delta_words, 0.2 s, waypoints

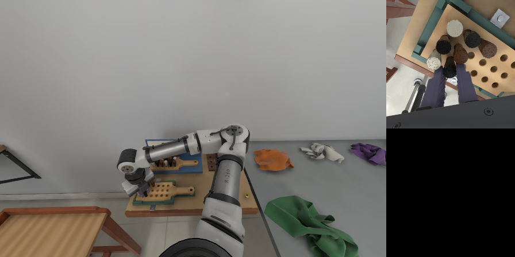R -218 578 289, 0 100 1, 69 -1 72, 17. Base. Camera 645, 0 60 80, 100 0 0

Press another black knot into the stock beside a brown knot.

R right 1 tipaway 0 open 15 B500500500
